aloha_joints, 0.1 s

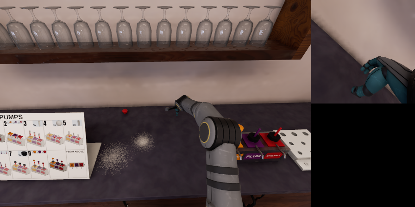R joints 10 48 15 73 -44 19 39, 693 -3 60, 15 -2 -99, 98 -11 15, 48, tips 12 9 104, 18 69 105, 3 70 105. Torso joints 578. Base. Camera 26 155 661, 78 -3 -63, -4 -100 0
[0.171, 0.829, 0.265, 1.274, -0.766, 0.327, 0.685, 0.59, 0.012, 0.009, 0.104, 0.018, 0.069, 0.105, 0.003, 0.070, 0.105, 0.578, 0.000, 0.000, 0.000]

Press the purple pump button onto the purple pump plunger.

[0.178, 0.829, 0.270, 1.273, -0.763, 0.328, 0.679, 0.60, 0.012, 0.009, 0.104, 0.018, 0.069, 0.105, 0.003, 0.070, 0.105, 0.578, 0.000, -0.009, 0.000]
